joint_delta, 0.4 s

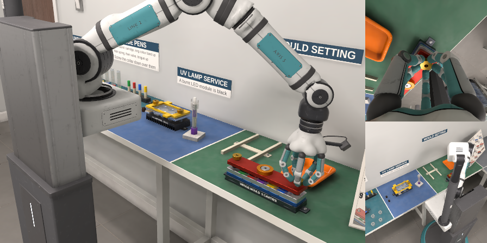R joints 55 53 79 -4 51 146, 407 -512 93, -7 2 -100, -94 32 7, 25, tips 0 -18 145, 17 -6 145, 12 17 146, -14 17 145, -19 -7 145. Torso joints 737. Base. Camera -470 -944 633, 64 67 -37, 72 -69 1

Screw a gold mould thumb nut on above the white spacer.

R507507487517515751485t500505498i491505495m490490493r510487492l511507494 B500500500
